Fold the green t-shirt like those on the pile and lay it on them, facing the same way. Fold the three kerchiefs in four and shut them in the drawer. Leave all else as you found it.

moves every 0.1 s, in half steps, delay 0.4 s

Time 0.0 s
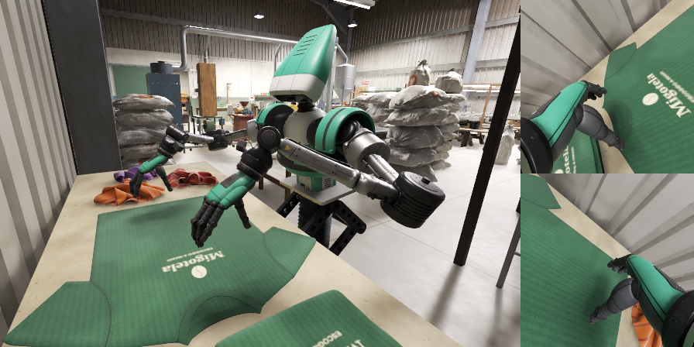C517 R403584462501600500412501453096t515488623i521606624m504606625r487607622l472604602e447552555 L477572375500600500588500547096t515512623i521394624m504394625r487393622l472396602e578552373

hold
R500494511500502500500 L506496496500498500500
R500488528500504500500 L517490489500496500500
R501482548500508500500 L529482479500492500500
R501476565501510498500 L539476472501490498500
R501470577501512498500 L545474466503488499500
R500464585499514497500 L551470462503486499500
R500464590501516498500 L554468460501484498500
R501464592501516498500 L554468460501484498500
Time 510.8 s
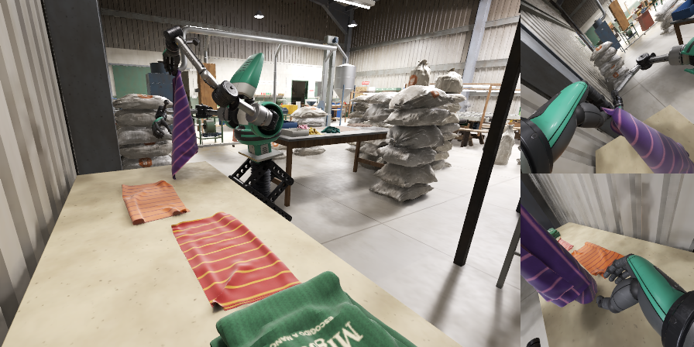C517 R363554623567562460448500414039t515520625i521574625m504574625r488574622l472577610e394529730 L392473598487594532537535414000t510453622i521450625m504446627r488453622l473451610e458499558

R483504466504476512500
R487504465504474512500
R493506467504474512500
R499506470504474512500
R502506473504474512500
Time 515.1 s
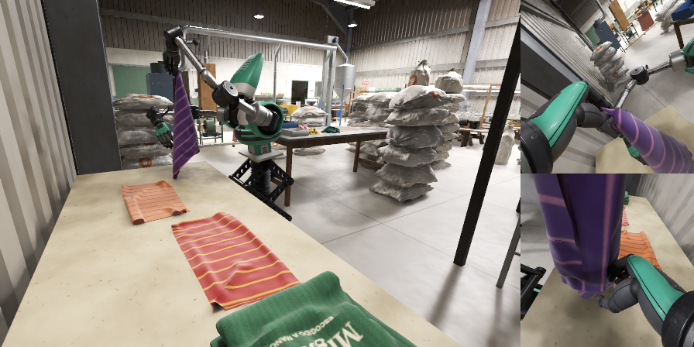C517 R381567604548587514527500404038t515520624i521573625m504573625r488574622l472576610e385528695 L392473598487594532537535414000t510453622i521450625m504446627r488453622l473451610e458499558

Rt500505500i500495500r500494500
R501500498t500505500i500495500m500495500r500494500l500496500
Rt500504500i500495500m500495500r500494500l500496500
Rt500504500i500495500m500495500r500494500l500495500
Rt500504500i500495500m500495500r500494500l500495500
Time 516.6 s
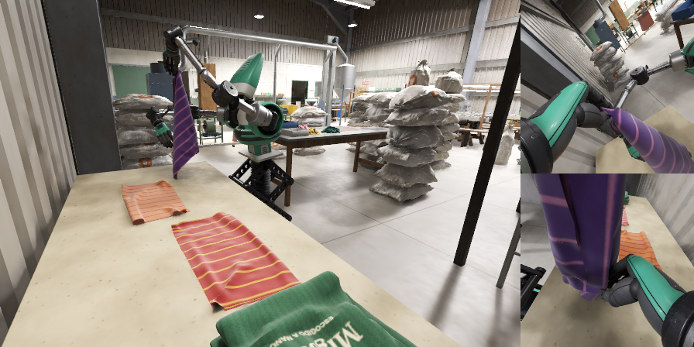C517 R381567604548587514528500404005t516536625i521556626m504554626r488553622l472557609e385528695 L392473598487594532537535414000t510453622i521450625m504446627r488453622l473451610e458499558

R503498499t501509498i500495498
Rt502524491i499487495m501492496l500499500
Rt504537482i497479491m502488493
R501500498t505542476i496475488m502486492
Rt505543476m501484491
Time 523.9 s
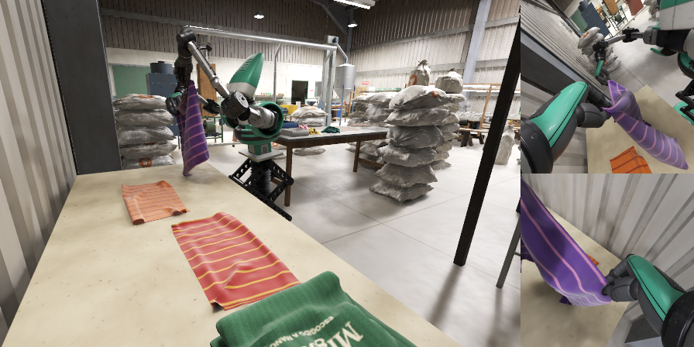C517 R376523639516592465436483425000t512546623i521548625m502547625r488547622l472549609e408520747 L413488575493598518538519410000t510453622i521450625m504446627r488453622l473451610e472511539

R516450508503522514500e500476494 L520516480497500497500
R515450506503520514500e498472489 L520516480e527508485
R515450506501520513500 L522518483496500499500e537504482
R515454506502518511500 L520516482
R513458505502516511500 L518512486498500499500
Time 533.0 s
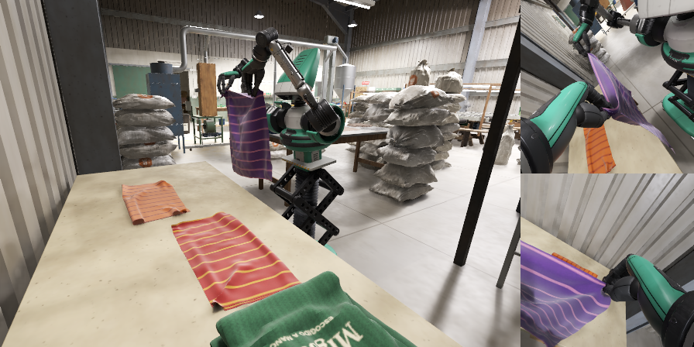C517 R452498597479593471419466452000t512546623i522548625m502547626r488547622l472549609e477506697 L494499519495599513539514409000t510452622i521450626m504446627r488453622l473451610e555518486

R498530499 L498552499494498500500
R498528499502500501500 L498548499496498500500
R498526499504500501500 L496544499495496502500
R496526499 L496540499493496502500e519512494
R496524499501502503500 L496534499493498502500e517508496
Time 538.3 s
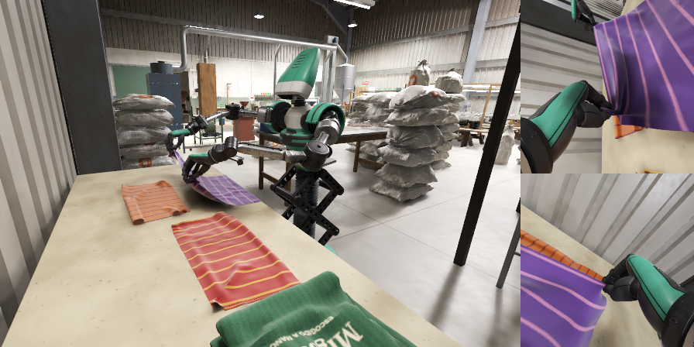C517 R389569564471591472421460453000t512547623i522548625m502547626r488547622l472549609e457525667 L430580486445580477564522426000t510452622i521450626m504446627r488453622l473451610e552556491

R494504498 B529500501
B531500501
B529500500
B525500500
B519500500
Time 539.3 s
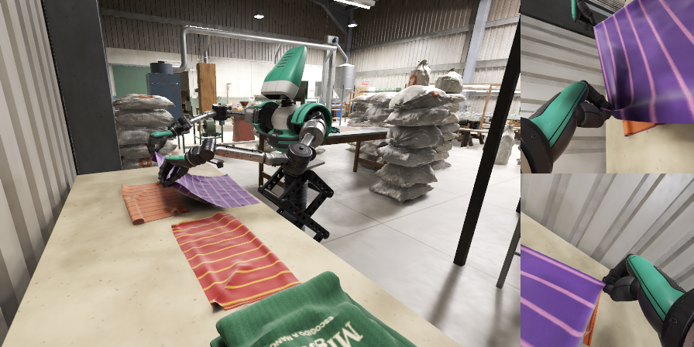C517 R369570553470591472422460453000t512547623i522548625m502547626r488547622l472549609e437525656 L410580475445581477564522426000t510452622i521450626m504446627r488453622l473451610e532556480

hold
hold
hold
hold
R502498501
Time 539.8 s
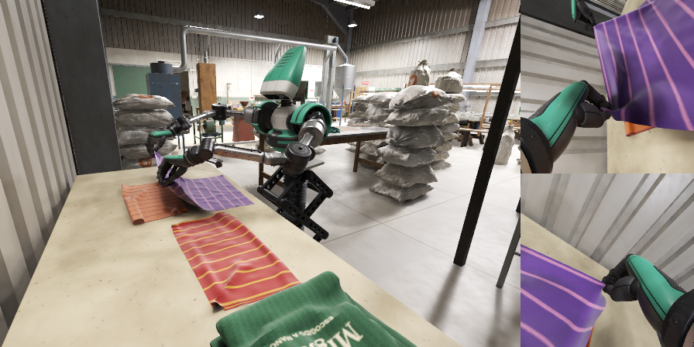C517 R369569553470591471422459453000t512547623i522548625m502547626r488547622l472549609e437525656 L411580475445580477564522426000t510452622i521450626m504446627r488453622l473451610e532556480

hold
L500500500 B497500500
B487500500
B472500500
B459500499
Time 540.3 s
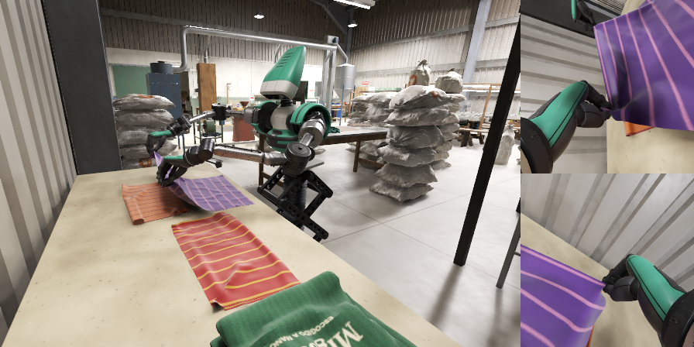C517 R369569553470591472422460453000t512547623i522548625m502547626r488547622l472549609e437525656 L411580475445580477564522426000t510452622i521450626m504446627r488453622l473451610e532556480

B454500499
B457500499
B469500500
B485500500
hold
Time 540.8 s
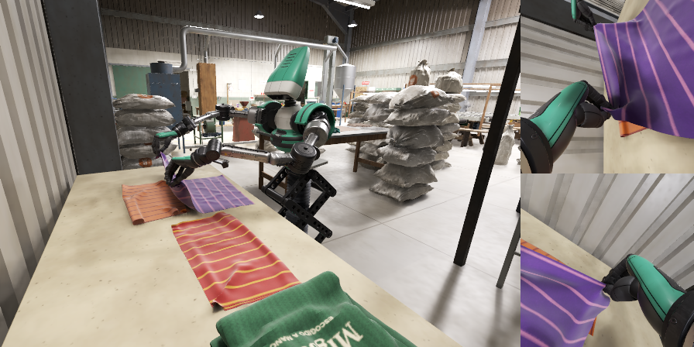C517 R381570559470591472421460453000t512547623i522548625m502547626r488547622l472549609e451525664 L422580482445581477564522426000t510452622i521450626m504446627r488453622l473451610e546556487

hold
hold
hold
R506494502
hold
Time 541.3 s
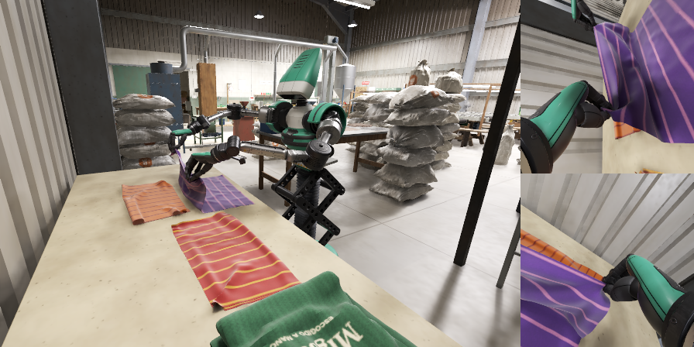C517 R391569565470591472422459453000t512547623i522548625m502547626r488547622l472549609e458525668 L432580487445580477564522426000t510452622i521450626m504446627r488453622l473451610e553556491

hold
hold
hold
hold
R511498506 L507498503499502497500
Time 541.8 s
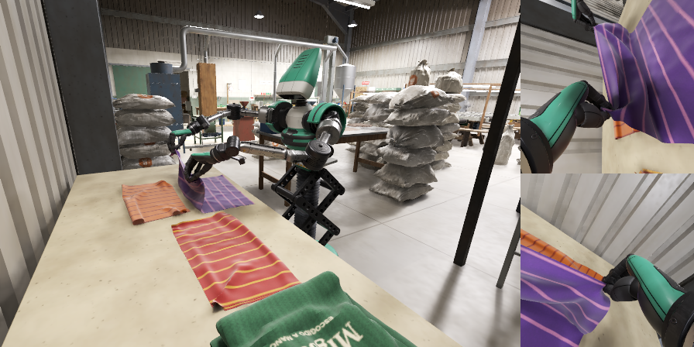C517 R391569565470591472422460453000t512547623i522548625m502547626r488547622l472549609e458525668 L432580487445580477564522426000t510452622i521450626m504446627r488453622l473451610e553556491

R517500511501500498500 L511500504500504494500
R525500514503502499500 L515498506501506492500
R530500516503502499500 L519498507500510489500
R536500518503502497500 L522498509498510489500
R540502519 L524498509499510487500
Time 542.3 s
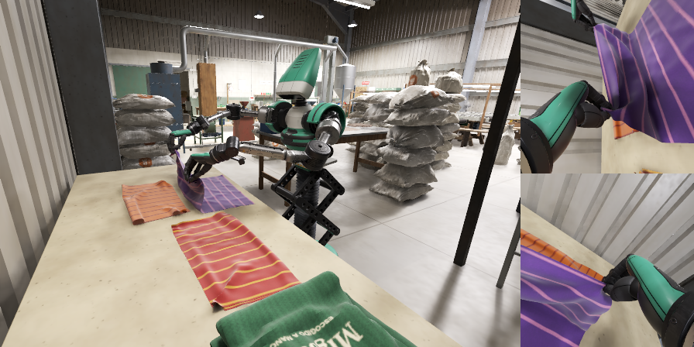C517 R391570565470591472422460453000t512547623i522548625m502547626r488547622l472549609e458525668 L432580488446581477563521426000t510452622i521450626m504446627r488453622l473451610e553556491

R540502519501502496500 L526498510501512485500
R538504519504502495500 L524498509501512485500
R536504518e509492523 L522500509499512487500
R534504517503502497500 L524500511499512487500
R532506518 L524502511501510487500
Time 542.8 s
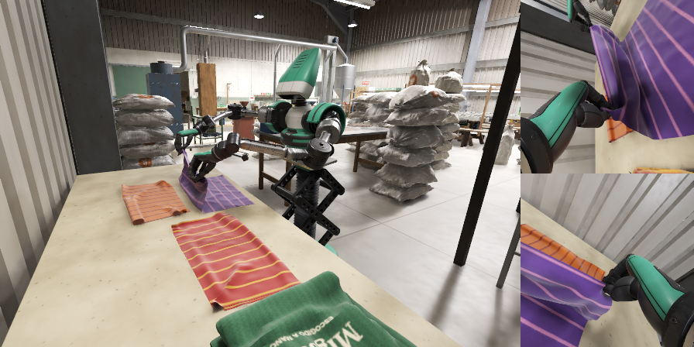C517 R401570570471592474420462453000t512547623i522549625m502547626r488547622l472549609e461526676 L438580490453586481558514420000t510452622i521450626m504446627r488453622l473451610e554553490

R532510517501500496500 L522504510500508489500
R530518516 L522510510501506492500
R528526515501500496500 L522516510500506494500
R527532514 L522522509500506494500
R525534514 L522524510500508494500
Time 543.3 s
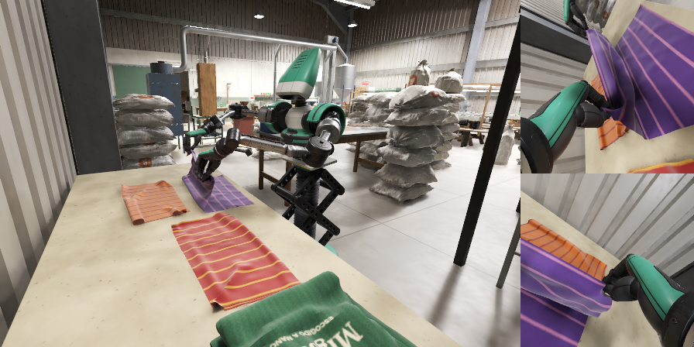C517 R410571574473593477419465454000t512547623i522549625m502547626r488547622l472549609e462525680 L444580493461591485552509415000t510452622i521450626m504446627r488453622l473451610e554552490

R527536514501500498500 L522526510501508492500
R527536514 L520526510501506492500
R527536514503500499500 L522526510500506494500
R527532514 L522526510500506494500
R527530514501500496500e505504508 L522524510501506492500
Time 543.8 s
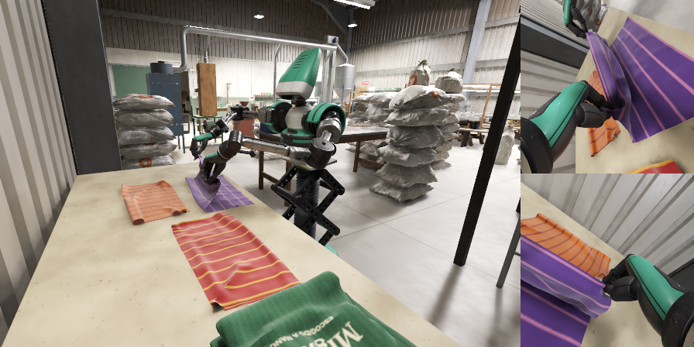C517 R418580578475594477418467454000t512547623i522549625m502547626r488547622l472549609e464529685 L451585496466593488546506411000t510452622i521450625m504446627r488453622l473451610e557554489

R528530515e507502511 L522522510503508493500
R528530515501498498500 L522524510503508493500
R528530515501498498500 L524524511501508492500
R529530513501500496500 L523522513501508492500
R528528515 L524522511501506492500
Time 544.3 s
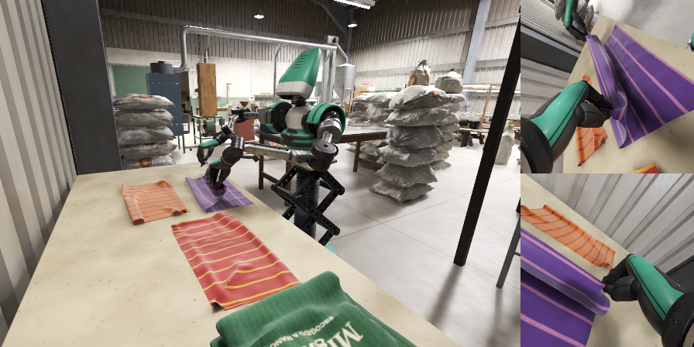C517 R426589582477595479417469453000t512547623i522549625m502547626r488547622l472549609e466531688 L456592499472596491541503409000t510452622i521450625m504446627r488453622l473451610e559556489

R528526515503500499500 L525520512503506493500
R530522516503500499500 L527516514502508494500e513500494
R534520517501500498500 L530514516502508494500e515498493
R534518517501500498500 L532512517503506493500
R532514517501500498500 L532510518503506493500
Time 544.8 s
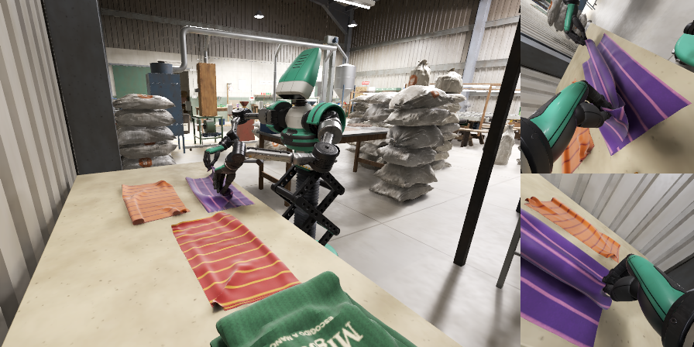C517 R434597586479596480417471452000t512547623i522549625m502547626r488547622l472549609e468534690 L463599502478597494535502407000t510452622i521450625m504446627r488453622l473451610e561557489

R530512516 L530510516500506494500
R523510513501500498500 L525506512502506494500
R517506511 L517502511
L509500505501502498500
R504500501 L504500501
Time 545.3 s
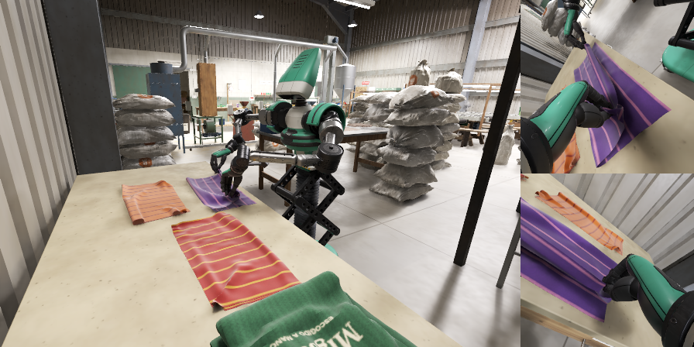C517 R442602590480596481417473452000t512547623i522549625m502547626r488547622l472549609e470537694 L471602507484599497530502405000t510452622i521450625m504446627r488453622l473451610e566558487

hold
hold
R500500500
R502500501 L502498501
L507498503
R505500504499500502500 L513498505500502500500
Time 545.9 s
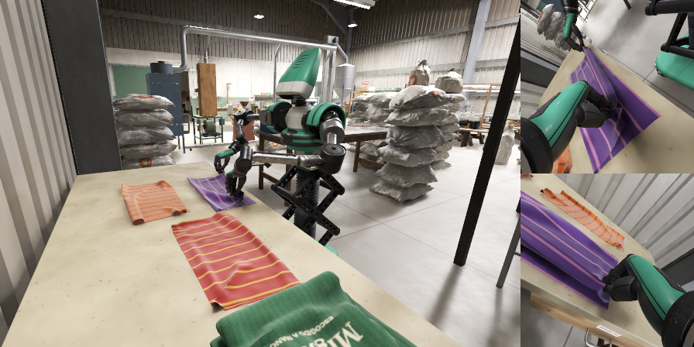C517 R446603592481596481416474452000t512547623i522549625m502547626r488547622l472549609e471537695 L475603508486599498527502404000t510452622i521450625m504446627r488453622l473451610e567558487

R507500505 L517498506
R507500505499500504500 L519498507500502500500
R507500505497500503500 L521500508498504499500
R509500505497500503500 L522500509
R507502505499500504500 L522500509501502498500
R507504505499500504500 L522500509501504498500
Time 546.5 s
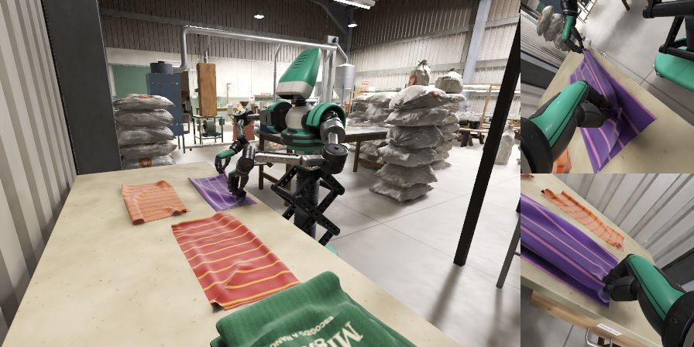C517 R447603592479596480417472452000t512547623i522549625m502547626r488547622l472549609e471537696 L478603510486599498526502404000t510452622i521450625m504446627r488453622l473451610e571557486

R507504503499500504500 L522502509
R506506502497500503500 L522506509500504500500
R506506502497500503500 L519506507500504500500
R503506503 L515506506
R503506503499500502500e499498497 L513506505500502500500
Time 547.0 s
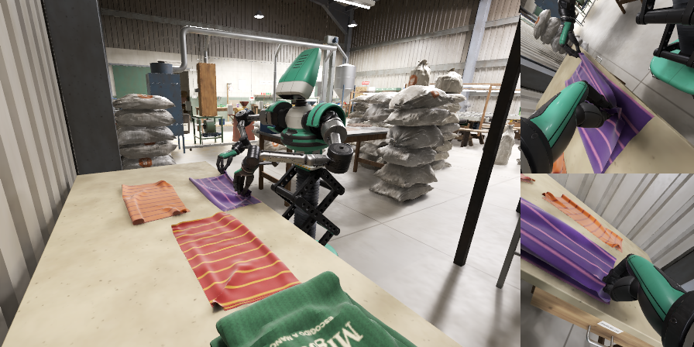C517 R449604593476595478418468453000t512547623i522549625m502547626r488547622l472549609e472538697 L484603512486599498523502403000t510452622i521450625m504446627r488453622l473451610e576557486

L509504504
hold
hold
hold
hold
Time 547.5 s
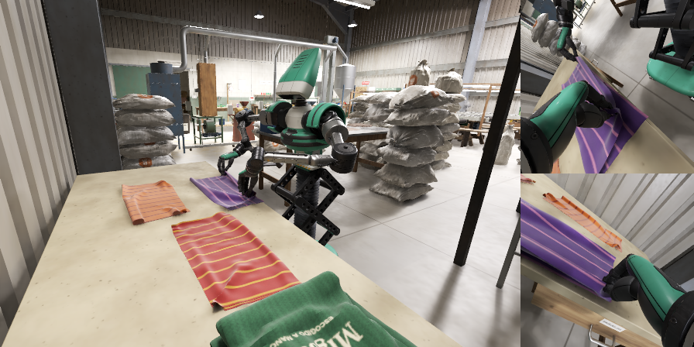C517 R450606594474594477418466453000t512547623i522549625m502547626r488547622l472549609e472539697 L488605514486599499521502402000t510452622i521450625m504446627r488453622l473451610e579557485

R496490499 L496492499
R491480496 L491484495
R487470495 L488476493500498500500
R484464492 L485470494
R482458491 L481466493499496502500
R478452491 L480462490499496502500
R478450491 L480460490500496500500e484484496
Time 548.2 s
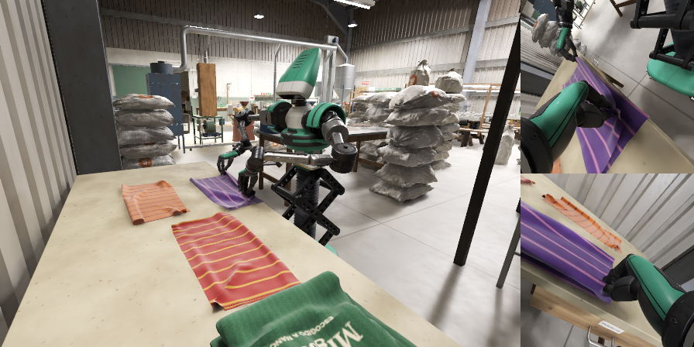C517 R448603593474594477418466453000t512547623i522549625m502547626r488547622l472549609e473538697 L487603513486599499521502402000t510452622i521450625m504446627r488453622l473451610e577556485

R478452491 L479460492499496502500
R478452490 L479460492499496502500
R478450490 L480460490499496502500
R478450491e497480497 L480460490499496502500
R478452491e496478494 L478460490499496502500
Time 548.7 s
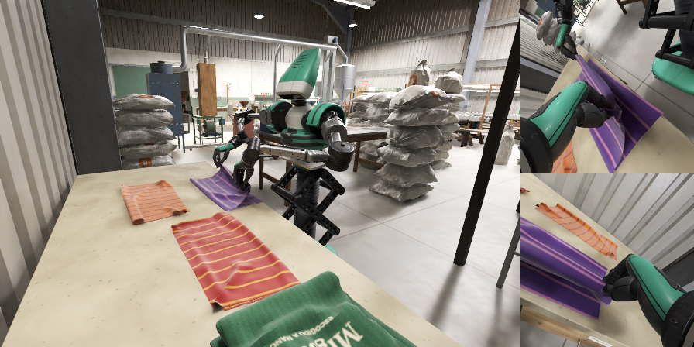C517 R443591591474594477419466453000t512547623i522549625m502547626r488547622l472549609e472534697 L481593511485599498525502403000t510452622i521450625m504446627r488453622l473451610e573553485

R480452490 L480460490499496502500
R478452490 L479458492499496502500
R478450491 L479456492499496502500
R479450492 L482460491499496502500
R478450491 L481460493499494504500
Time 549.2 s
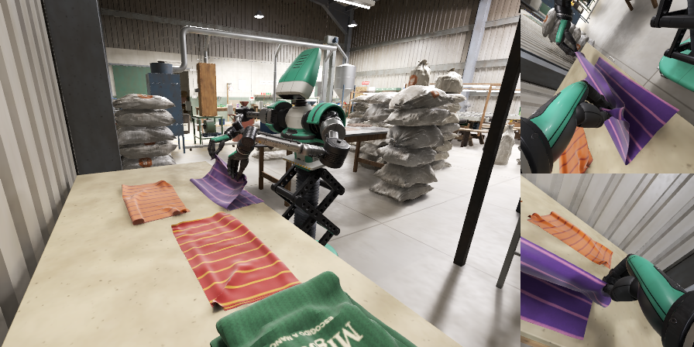C517 R437578588474594477419466453000t512547623i522549625m502547626r488547622l472549609e471529696 L475582509483599497528502404000t510452622i521450625m504446627r488453622l473451610e568551485

R478450490498500499500 L481458493498494506500
R479452492 L481458493498494506500
R479450494 L481458493498494506500
R479450492 L481458493500494506500
R479450492e494478487 L481456493500494506500
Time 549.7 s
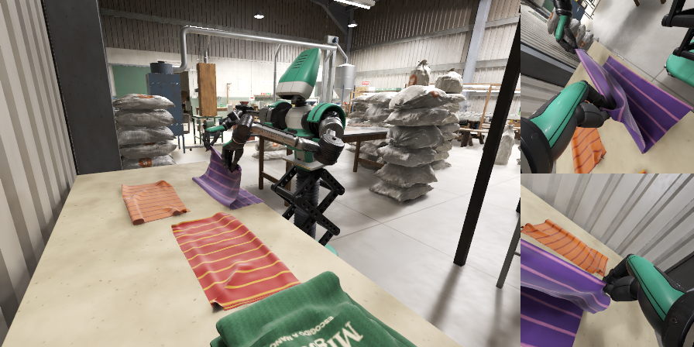C517 R430565585474594477418466453000t512547623i522549625m502547626r488547622l472549609e470525694 L470571507481598496533502406000t510452622i521450625m504446627r488453622l473451610e562548485

R478450491e495478492 L483458494499494504500
R478448491e497482490 L483458494499494504500
R479450494498500499500e496484488 L481458493498494506500
R479450494 L481456493498494506500
R479452492 L481456493498494506500
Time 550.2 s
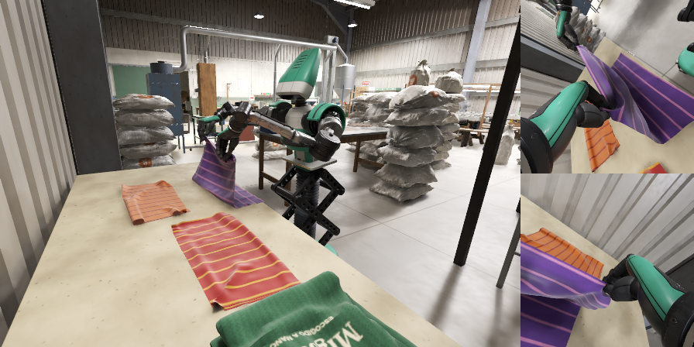C517 R425553583475594477418466453000t512547623i522549625m502547626r488547622l472549609e469522691 L465560505476597494537504407000t510452622i521450625m504446627r488453622l473451610e559545486

R478452491 L482458491498494506500
R476452491500498500500 L480458490500494506500e486476503
R476452491 L480458490500494506500
R476452489 L480460490498494506500
R476454489497500501500 L478460490498494506500
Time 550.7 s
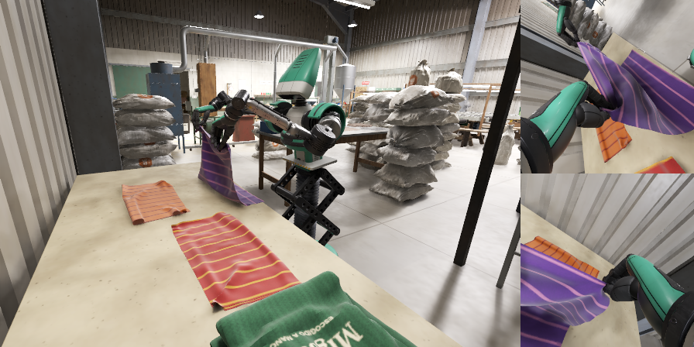C517 R419539580475594476418466453000t512547623i522549625m502547626r488547622l472549609e467516686 L459548503472596491543504410000t510452622i521450625m504446627r488453622l473451610e553539487

R476454489e497478480 L479458488498494506500
R475454488 L477458487498494506500
R473452487 L477456487499494508500
R471450487 L475454486498494510500
R472448485 L473450486496494509500
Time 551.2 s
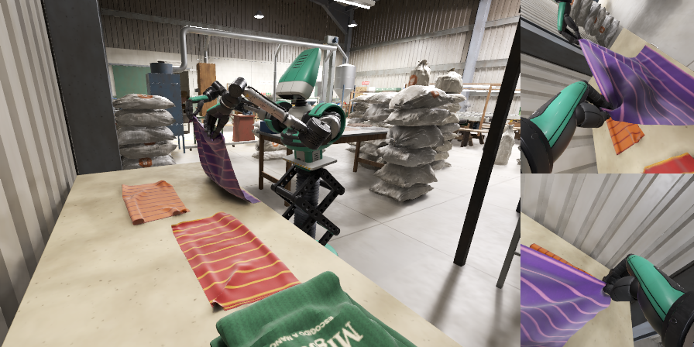C517 R412526577475594475419466453000t512547623i522549625m502547626r488547622l472549609e465512681 L453536500468594489547506412000t510452622i521450625m504446627r488453622l473451610e548532489

R472448485 L472448483497494507500
R471450487 L472450483499494508500
R469452486 L470454484498494510500
R468458483 L468458483496494509500
R467464481 L468464482496494509500
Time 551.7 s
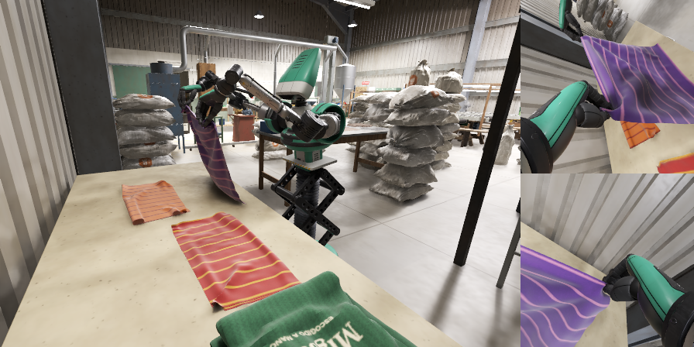C517 R404513573475594475419466453000t512547623i522549625m502547626r488547622l472549609e463506671 L446524496462591486552508415000t510452622i521450625m504446627r488453622l473451610e541524493

R464472482e501482458 L467474481496494509500
R462480481 L463480479498494510500
R462488481 L465490480499494508500
R464496482 L467496481499494508500
R470500484 L470498484497494507500
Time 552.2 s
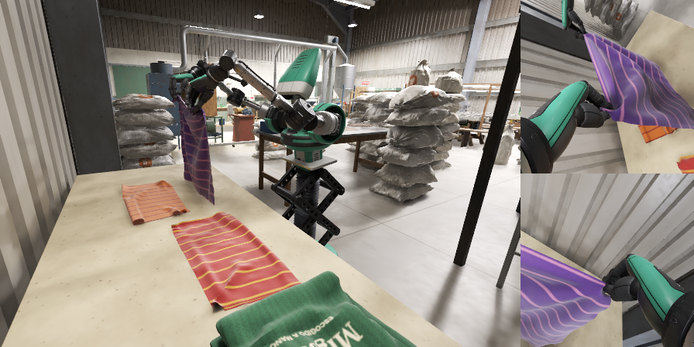C517 R395502568475594475419466453000t512547623i522549625m502547626r488547622l472549609e463501659 L437512491456588483555512418000t510452622i521450625m504446627r488453622l473451610e534515501

R476500489 L477498487498496506500
R489498496 L489500494
R497498501
R502498501500500500500
hold
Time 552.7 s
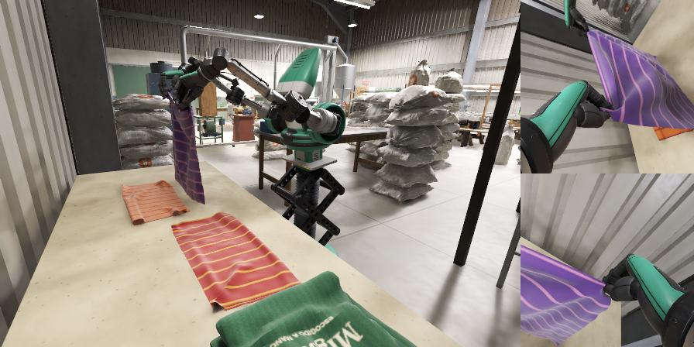C517 R386500563475594475419466453000t512547623i522549625m502547626r488547622l472549609e463501649 L427510486450584480558515420000t510452622i521450625m504446627r488453622l473451610e528508510

R500500500
hold
hold
hold
hold
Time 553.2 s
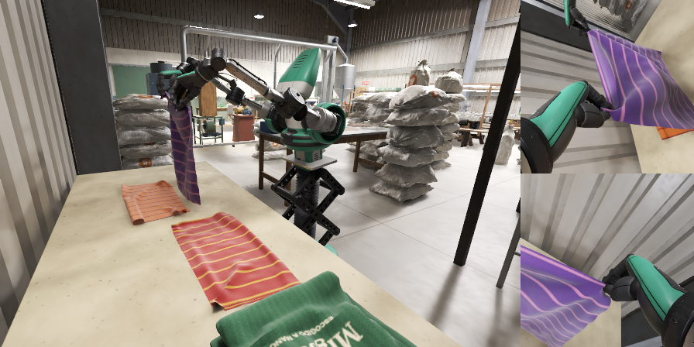C517 R385500563475594475419466453000t512547623i522549625m502547626r488547622l472549609e463501648 L427510486450584479559515420000t510452622i521450625m504446627r488453622l473451610e528507511

hold
hold
hold
hold
hold
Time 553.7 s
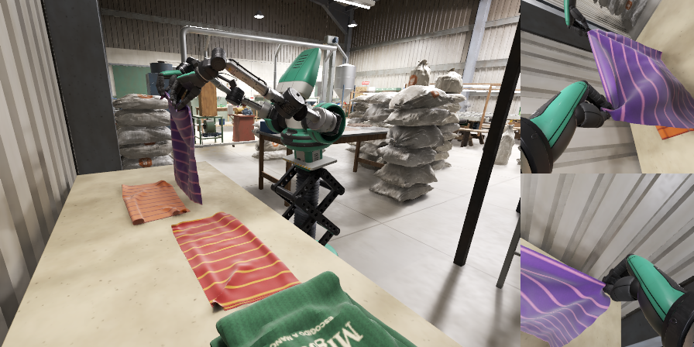C517 R385500563475594475419466453000t512547623i522549625m502547626r488547622l472549609e463501648 L427510486450584479559515420000t510452622i521450625m504446627r488453622l473451610e528507511

hold
hold
hold
hold
hold
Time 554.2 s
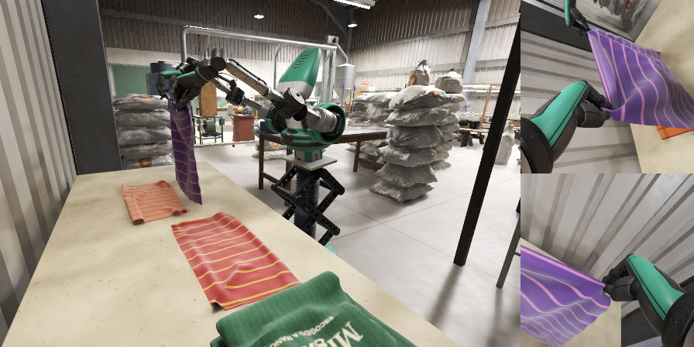C517 R385500563475594475419466453000t512547623i522549625m502547626r488547622l472549609e463501648 L427510486450584479559515420000t510452622i521450625m504446627r488453622l473451610e528507511

hold
hold
hold
R507502505 L506504502
R514508509501500498500 L513510505500502496500
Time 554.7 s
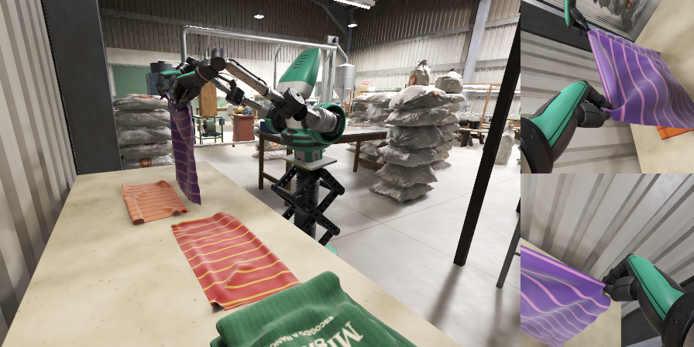C517 R385500563475594475419466453000t512547623i522549625m502547626r488547622l472549609e463501648 L427510486450584479559515420000t510452622i521450625m504446627r488453622l473451610e528507511

R519512512 L521518508500504494500
R525514514501500496500 L525522512500504494500
R530518518501500496500 L531526514501504492500
R533520521501500496500e501504543 L535526515501506492500e531532463
R535522522502500494500e503504542 L538526519502506490500
R536518522504500495500e505502538 L540524519502506490500
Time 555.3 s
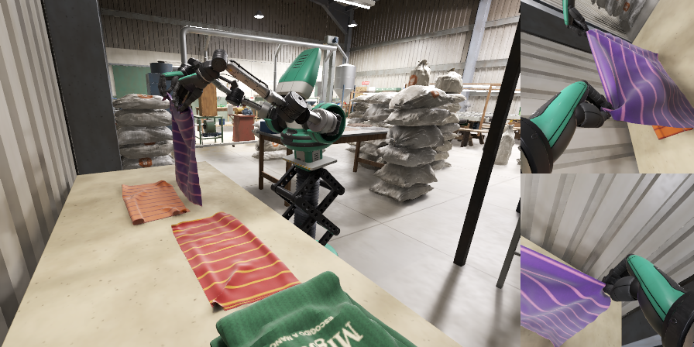C517 R388502565476594475419467453000t512547623i522549625m502547626r488547622l472549609e462502653 L429513487452585480558514419000t510452622i521450625m504446627r488453622l473451610e531514504

R538518523504498495500 L539522521504506491500
R540518524502498494500 L540522519504506489500
R540518524503500493500 L540520519504506489500
R538518523505500493500 L541518522502506488500
R539520521504500495500 L542518520502506488500
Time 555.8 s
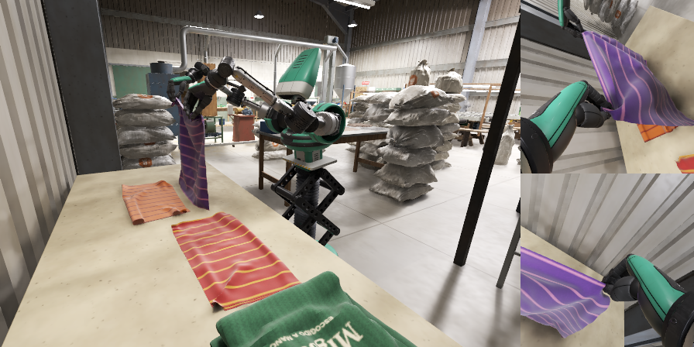C517 R397507569479595477418470452000t512547623i522549625m502547626r488547622l472549609e463503662 L438520492457589483555510417000t510452622i521450625m504446627r488453622l473451610e538521497

R539520521502500494500 L540520519504506489500
R535522520503500493500 L536522518504506491500
R533524519505498493500 L534526517502504490500
R532526518504498495500 L532528517504504489500
R530528518502500494500 L530530516504504489500
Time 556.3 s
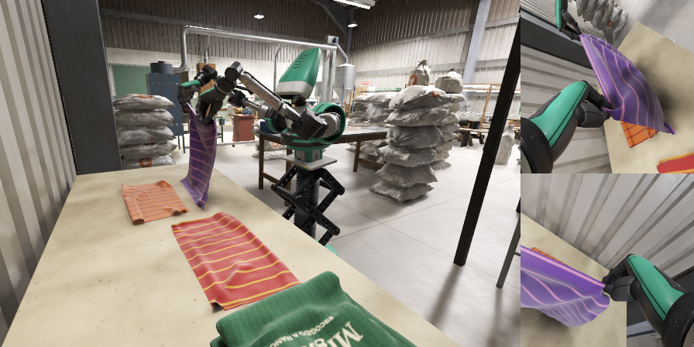C517 R409514576484597480417476451000t512547623i522549625m502547626r488547622l472549609e464506673 L450526498466593488551507414000t510452622i521450625m504446627r488453622l473451610e545527491

R528532517502500494500 L528532515504504491500
R526534516502500494500e508508524 L527534513505504491500
R527536514504500495500 L527538513505502491500
R525536514504498495500 L527538513504502491500
R525540514502498494500 L525540514504504491500e523514491
